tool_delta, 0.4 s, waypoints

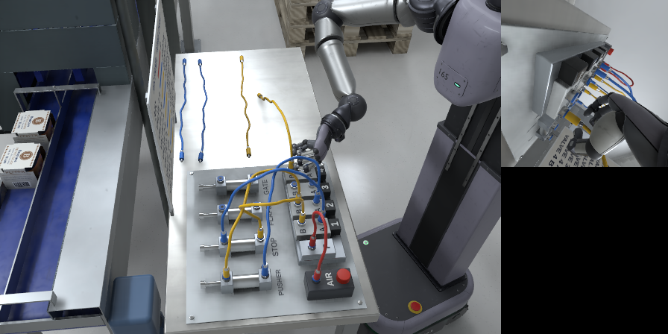R 94 810 787, -93 37 -5, 5 0 -100, 15, tips 14 20 90, 14 59 91, 5 37 62, -8 34 55. Base. Camera 893, -1 73 69, 100 1 0

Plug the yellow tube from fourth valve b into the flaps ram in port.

R509476478500500500499t500500500i500499500m500500500r500500500
